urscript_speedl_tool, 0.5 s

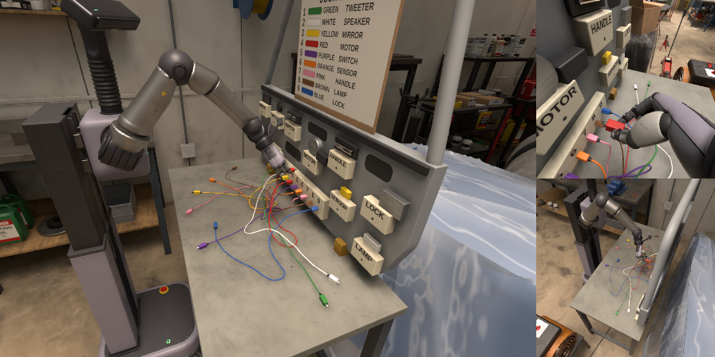R 86 434 866, 55 75 36, 27 25 -93, 3, tips 12 29 105, 13 50 107, 5 38 53, -9 36 47. Base. Camera 673, 1 48 88, 100 -3 0

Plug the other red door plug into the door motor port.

speedl(in_tool([0.049, -0.015, 0.054, 0.00, 0.00, 0.00]), a=5)
rq_move(255)
set_thumb([0.001, 0.003, 0.000])
set_index([0.000, 0.000, 0.000])
set_middle([0.000, 0.000, 0.000])
set_ring([0.000, 0.000, 0.000])
set_base([0.000, 0.000, 0.000])
